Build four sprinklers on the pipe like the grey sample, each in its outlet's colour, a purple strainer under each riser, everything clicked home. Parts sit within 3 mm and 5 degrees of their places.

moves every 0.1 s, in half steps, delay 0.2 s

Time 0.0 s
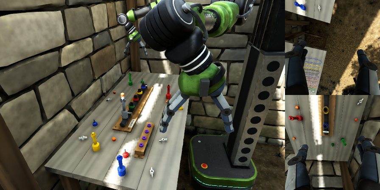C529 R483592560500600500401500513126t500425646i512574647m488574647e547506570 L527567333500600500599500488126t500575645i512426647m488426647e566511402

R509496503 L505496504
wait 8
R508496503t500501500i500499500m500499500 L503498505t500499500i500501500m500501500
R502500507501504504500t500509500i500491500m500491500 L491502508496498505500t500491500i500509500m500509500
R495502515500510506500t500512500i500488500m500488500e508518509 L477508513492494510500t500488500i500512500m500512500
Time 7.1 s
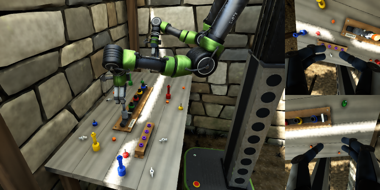C529 R516606569500600500529500596046t500468645i512531647m488531647e597568549 L470606426500600500512500599030t500524629i512477631m488477631e555562423

B522559486
B520553487
R505498504500500500500 B517545488
B514538491
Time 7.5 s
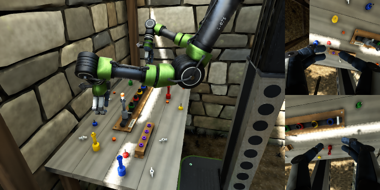C529 R504606550500600500533500594046t500468645i512531647m488531647e585568526 L452606409500600500516500599030t500524629i512477631m488477631e537562402

B511529493
R505500504 B508520495
B504510497
hold
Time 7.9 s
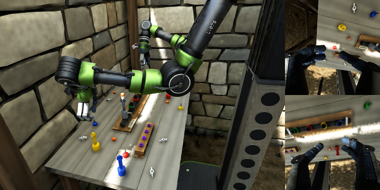C529 R498606540500600500536500593046t500468645i512531647m488531647e577568512 L442606400500600500519500598030t500524629i512477631m488477631e526562390

hold
hold
hold
hold
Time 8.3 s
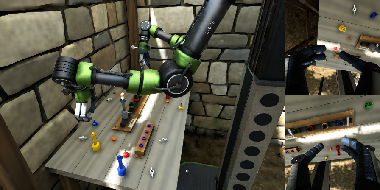C529 R498606540500600500536500593046t500468645i512531647m488531647e575568510 L441606400500600500519500598030t500524629i512477631m488477631e524562388

hold
hold
hold
hold
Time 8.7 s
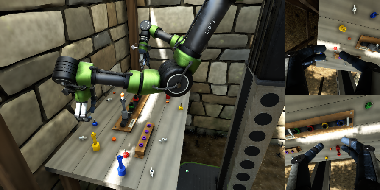C529 R497606539500600500536500593046t500468645i512531647m488531647e575568510 L441606400500600500519500598030t500524629i512477631m488477631e523562388

R497498509 L516498503500498500500
R490498518500502500500 L532500504500494500500
R480500535500506500500 L555498506500490500500
R474500553500510500500 L573494507500484500500
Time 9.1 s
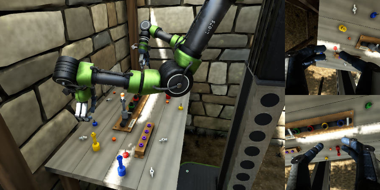C529 R497606540500600500536500593046t500468645i512531647m488531647e575568510 L442606400500600500518500598030t500524629i512477631m488477631e524562388

R467492575500516500500 L598484509500474500500
R465482592500522500500 L616476513500466500500
R464466604500528500500 L628470515500460500500
R462454610502532501500 L633468519500456500500
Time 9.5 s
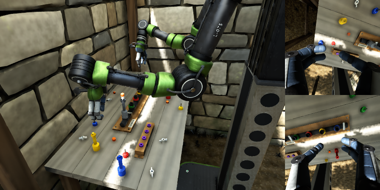C529 R492605549500600500542500591046t500468645i512531647m488531647e570566515 L454605401500600500508500600030t500524629i512477631m488477631e535567389

R460444609502534501500 L631474524500456500500
R457438606501536503500 L623484530500460500500
R454436601501536503500 L605498533500468500500
R451434598502534501500 L584512532501476498500
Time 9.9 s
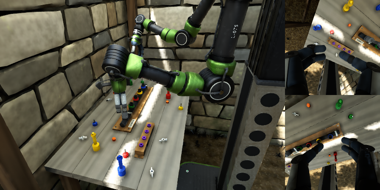C529 R485598567500600500558500582046t500468645i512531647m488531647e561561526 L476600405499600500483500599030t500524629i512477631m488477631e558571391

R445438589500530500500 L557522525501484498500
R443446578500526500500 L534526518
R442460561502520501500 L516518508500496500500
R447474546502514501500 L508510503
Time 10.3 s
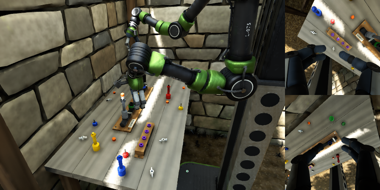C529 R477588584500600499572500569046t500468645i512531647m488531647e552551537 L489602410500600500469500595030t500524629i512477631m488477631e577571391

R460490527502510501500
R474500515
R488504504
hold
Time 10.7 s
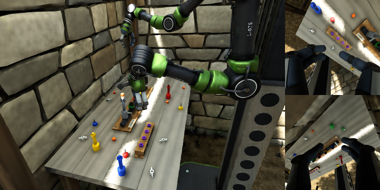C529 R468584592500600500578500563046t500468645i512531647m488531647e545542544 L491604411500600499468501595030t500524629i512477631m488477631e580570391

R501500498
hold
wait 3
R502496494 L499500496
hold
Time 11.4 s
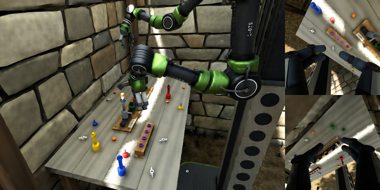C529 R467585592500600500578500562046t500468645i512531647m488531647e544541545 L491604411500600499469500595030t500524629i512477631m488477631e580570391

hold
hold
R501498498
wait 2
R503500499 L503502499
R503508497e500508500 L503510499e498510499
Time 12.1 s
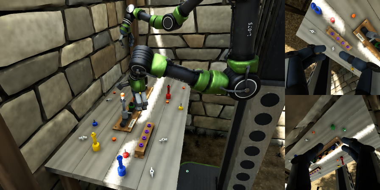C529 R467585592500600500578500562046t500468645i512531647m488531647e544541545 L490604411500600499469500595030t500524629i512477631m488477631e580570391

R503520497e500522500 L503522499e498524499
R501534496e498536499 L501536498e496538501
R501546498e497546501 L501548498e497548501
R501558498e497550501 L501558498e498552499
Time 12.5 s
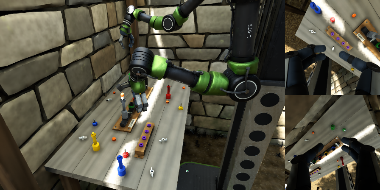C529 R467587592500600500578500562046t500468645i512531647m488531647e544542545 L491606411500600499469500595030t500524629i512477631m488477631e580571391

R503562499e500554500 L501564498e500554500
R503558499e500554500 L503560499e500554500
R503554499e500554500 L503556499e498554499
R503552497e497552501 L503552497e498554499
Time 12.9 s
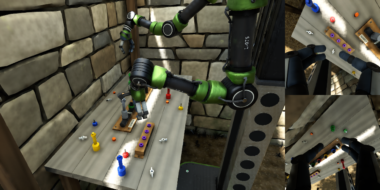C529 R467597592500600500578500562046t500468645i512531647m488531647e544550545 L490616411500600499469500595030t500524629i512477631m488477631e580580391

R501552496e498552499 L501554496e497554501
R501552496e498552499 L501554498e497554501
R501550498e497552501 L501552498e497554501
R503550499e497552501 L501552498e498554499
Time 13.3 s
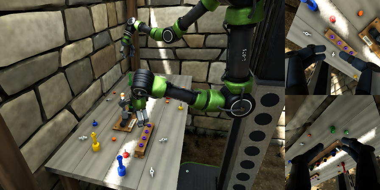C529 R467606592500600500578500562046t500468645i512531647m488531647e544559545 L490625411500600499469500595030t500524629i512477631m488477631e580589391

R503552499e499552502 L503552499e498554499
R503552499e499552502 L503554499e498554499
R501552498e497552501 L503554499e498554499
R501548498e497552501 L501552498e496554501
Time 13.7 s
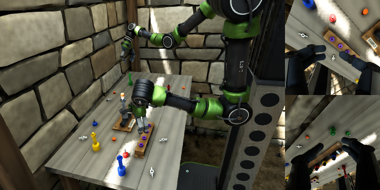C529 R467615592500600500578500562046t500468645i512531647m488531647e544568545 L490634411500600499469500595030t500524629i512477631m488477631e580598391

R501548498e497552501 L501550498e496554501
R501550498e500552500 L501552498e497554501
R503552499e500552500 L503552499e498554499
R503552497e500552500 L503552499e498554499
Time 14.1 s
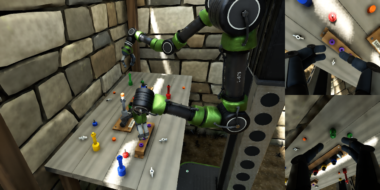C529 R467624592500600500578500562046t500468645i512531647m488531647e544577545 L490643411500600499469500595030t500524629i512477631m488477631e580607391

R503544497e499552502 L503546499e496554501
R501532498e497546501 L501536498e494550500
R501518498e497530501 Le494534500
L501508498
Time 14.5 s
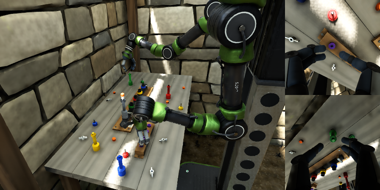C529 R467633592500600500578500562046t500468645i512531647m488531647e544586545 L491652411500600499469501595030t500524629i512477631m488477631e580616391

hold
hold
L501520496
L500536494
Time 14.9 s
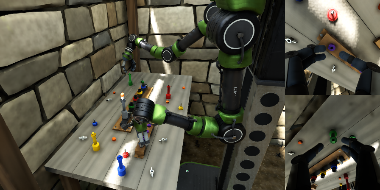C529 R467634592500600500578500562046t500468645i512531647m488531647e544590545 L490653411500600499469500595030t500524629i512477631m488477631e579620391

L500544494
L501538496
hold
L503510499
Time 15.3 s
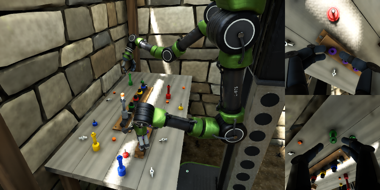C529 R467635592500600500578500562046t500468645i512531647m488531647e544590545 L490658410500600499469500595030t500524629i512477631m488477631e580620391

hold
hold
L503506499t500496501i500505500m500505500
hold
Lt500496501i500505500m500505500
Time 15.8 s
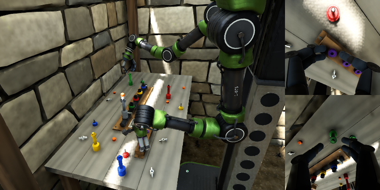C529 R467635592500600500578500562046t500468645i512531647m488531647e544590545 L490660410500600500469500595029t500523629i512477631m488477631e581620391

Lt500496501i500505500m500505500
Lt500496501i500505500m500505500
Lt500496501i500505500m500505500
Lt500496501i500505500m500505500
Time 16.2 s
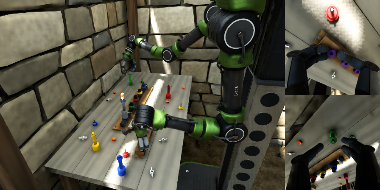C529 R467635592500600500578500562046t500468645i512531647m488531647e544590545 L490660411500600500469500595018t500519629i512483631m488483631e581620391

L504504495t500501501i500505500m500505500
L504496495t500500501i500501499m500501499
L504486495t500498499i500501499m500502499
L503474497
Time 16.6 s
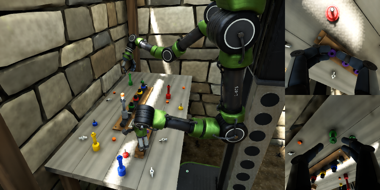C529 R467635592500600500578500562046t500468645i512531647m488531647e544590545 L490660411500600500469500595012t500517629i512488631m488487631e581620391

L502464501t500496498m500502499
L504458508i500502499
L504452520
L506444546500498500500
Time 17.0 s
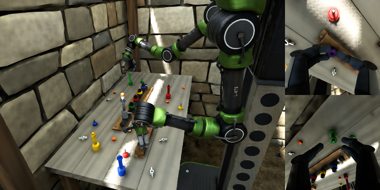C529 R467634592500600500578500562046t500468645i512531647m488531647e544590545 L490656410500600500468500595012t500516629i512487631m488487631e581620391

L507436576
L507434599498496499500
L505438613
L498444621499496497500
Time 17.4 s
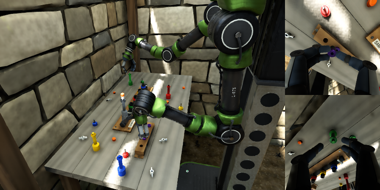C529 R467634592500600500578500562046t500468645i512531647m488531647e544590545 L491647419500600499468501595012t500516629i512487631m488487631e578620390

L495450625
L488456627
L483462627500502500500
L478470630
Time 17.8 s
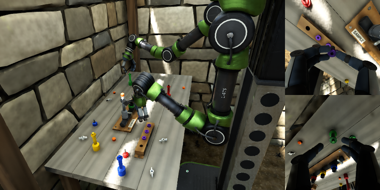C529 R467635592500600500578500562046t500468645i512531647m488531647e544590545 L491637439501600497466503594012t500516629i512487631m488487631e567621390

L474478628498504499500
L468488628
L462496627500504500500
L459506619
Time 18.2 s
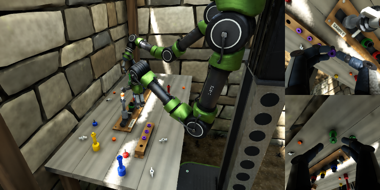C529 R467635592500600500578500562046t500468645i512531647m488531647e544590545 L487633461501600496467504594012t500516629i512487631m488487631e553620400

L458516608
L460524588
L465530568
L474534542
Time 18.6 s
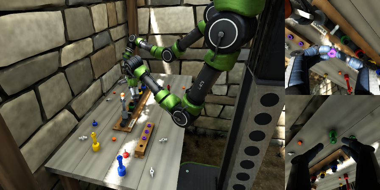C529 R467635592500600500578500562046t500468645i512531647m488531647e544590545 L479634481501600495469505595012t500516629i512487631m488487631e542616412

L484532522
L493522508
hold
hold
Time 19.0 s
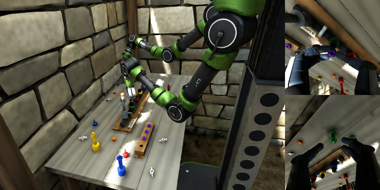C529 R467635592500600500578500562046t500468645i512531647m488531647e544590545 L475640489501600496469505595012t500516629i512487631m488487631e538613418

hold
R501520496 L501504498
R501544496 L500508500
R501576496 L501516498
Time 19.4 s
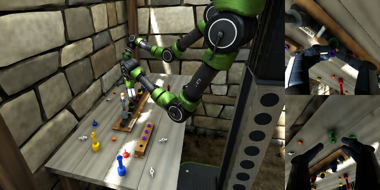C529 R467635592500600500578500562046t500468645i512531647m488531647e544590545 L475641489501600496469504595012t500516629i512487631m488487631e538613417

R501594496 L503522499
R503602497 L503528499
R503594497 L503530499
R503572497 L501528498
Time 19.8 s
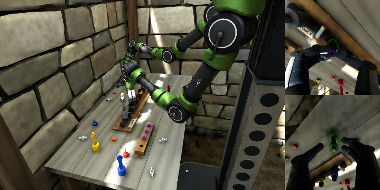C529 R466647592500600500578500562046t500468645i512531647m488531647e544591544 L475644489501600496469504595012t500516629i512487631m488487631e538614417

R503546497 L501522496
R501522498 L501512496
R501508498 Lm500503498
hold
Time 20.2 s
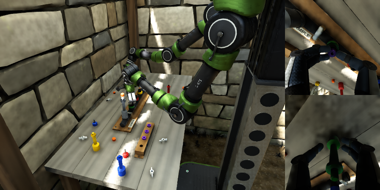C529 R467659592500600500578500562046t500468645i512531647m488531647e544590545 L475648490501600496469504595012t500516629i512487631m488487631e539614416

Lt500498500i500501500
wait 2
Rt500505500i500495500m500495500 Lt500499500m500501500
Lt500500499i500500499m500501500
Rt500505500i500495500m500495500 Lt500502500i500499500m500499500
Rt500505500i500495500m500495500 Lt500503500i500497500m500497500
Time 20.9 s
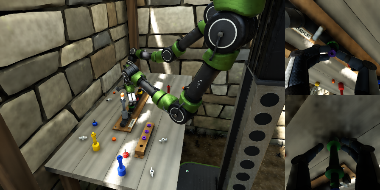C529 R467660592500600500578500562044t500469645i512530647m488530647e544590545 L475648489501600496469504595012t500516629i512487631m488487631e539614416

Rt500505500i500495500m500495500 Lt500504500i500496500m500495500
Rt500505500i500495500m500495500 Lt500507500i500491500m500490500
Rt500505500i500495500m500495500 Lt500505500m500490500
Rt500502500i500495500m500495500 Lm500494500
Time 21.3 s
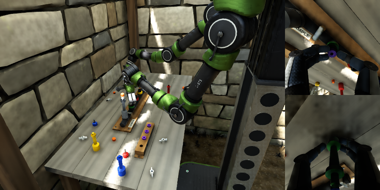C529 R467660592500600500578500562031t500475645i512524647m488524647e544590545 L475648489501600496469504595017t500519629i512485631m488485631e539614416

Rt500506498i500495499m500495499 Lm500498500
Rt500520492i500485495m500485495
Rt500532483i500476489m500476489 Lm500501500
Rt500534481i500473487m500473487
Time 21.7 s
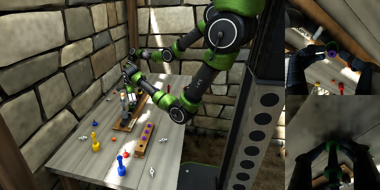C529 R467660592500600500578500562026t500477646i512521647m488521647e544590545 L475648489501600496469504595030t500524629i512477631m488476631e540614416

Ri500472487m500472487
Rt500532483m500471487
Ri500471487 L501492498
L501480498
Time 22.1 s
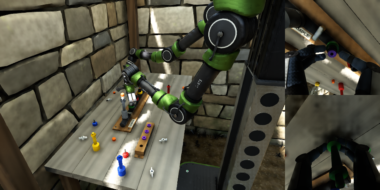C529 R467660592500600500578500562022t500481644i512520646m488521647e544590545 L475648489501600496469504595029t500524629i512477631m488477631e540614416

L505462491
L513446479
L524434459500502500500
L534430435
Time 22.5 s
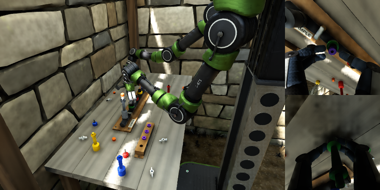C529 R467660592500600500578500562022t500481644i512520647m488521647e544590545 L475645489501600496469504595029t500524629i512477631m488477631e539614416

R502490494 L540436412500504500500
R503480492 L540450391
R501470479 L541472377503504499500
R499466458 L539494370503504499500
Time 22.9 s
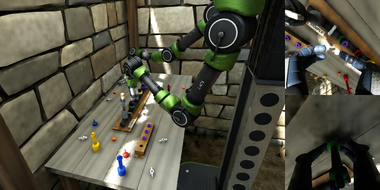C529 R467660592500600500578500562022t500481644i512520647m488521647e544590545 L480634479500600497470503595029t500524629i512477631m488477631e542616412

R499464428t500531484 L537514369
R500460403 L533530370
R503458383500502500500 L529542373502498501500
R506458373501502498500 L528552377
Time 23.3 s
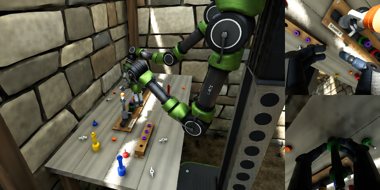C529 R466655584500600500578500562022t500481644i512520647m488521647e546595540 L486633458501600498472502596029t500524629i512477631m488477631e551620401

R510458368501502498500 L526558382502496501500
R512458367501502498500 L524562390
R513460365501502498500 L520560401500496500500
R515460366 L519556418
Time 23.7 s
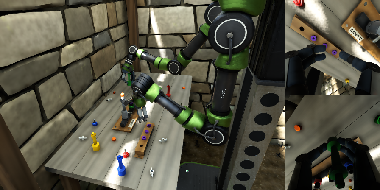C529 R467648563500600501579499561022t500481644i512520646m488521647e551605528 L491642437500600500471500596029t500524629i512477631m488477631e567621390

R515462366501502498500 L514548439
R515462366501500498500 L511538459
R515464364501500496500 L506526477
R515466364 L504514489
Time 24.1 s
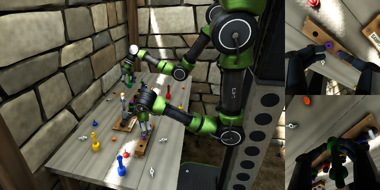C529 R469641541501600502580498560022t500481644i512520646m488521647e557611517 L494651424501600500469500595029t500524629i512477631m488477631e578620388

R517470365
R517474365501498498500
R515478366
R514482370
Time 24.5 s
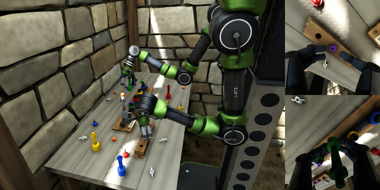C529 R472636518503600503580496560022t500481644i512520646m488521647e560614508 L494654422500600500469500595029t500524629i512477631m488477631e581620388

R511490384499498497500t500530485i500471486m500470486
R508496399
R506506424
R504512449500500500500
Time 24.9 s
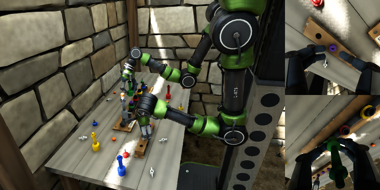C529 R474633497504600503579495561022t500481644i512520646m488520646e562615501 L494654422500600500469500595029t500524629i512477631m488477631e581620388

R503514472
R502510488
hold
hold
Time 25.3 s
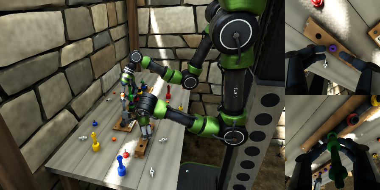C529 R474635489504600503579495561022t500481644i512520646m488520646e564616498 L494654422500600500469500595029t500524629i512477631m488477631e581620388

hold
hold
hold
R501498503
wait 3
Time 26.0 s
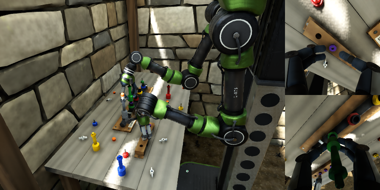C529 R474636489504600503579495562022t500481644i512520646m488520646e564616497 L494654422500600500469500595029t500524629i512477631m488477631e581620388

R504508501 L501516503
R504518501 L501532504
R504526501 L501540504
R504528501 L501534503
R504532501 L502520501
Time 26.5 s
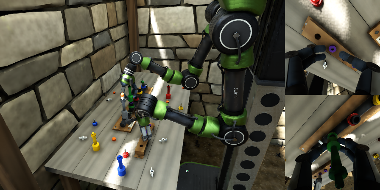C529 R474637489504600503579495562022t500481644i512520646m488520646e564616498 L494656422501600500469500595029t500524629i512477631m488477631e581620388

R502538501
R502540501
R502538501
R502534501 Lt500501501
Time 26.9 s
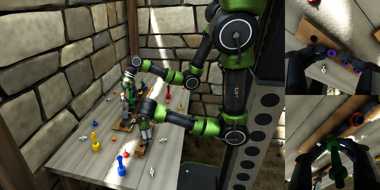C529 R474642489504600503579495562022t500481644i512520646m488520646e566617498 L494660423500600500469500595029t500524629i512477631m488477631e582619387

R502532501
R503528499t500530486m500470485
R502524501t500532483i500473489m500472488 L500502500
R504506501
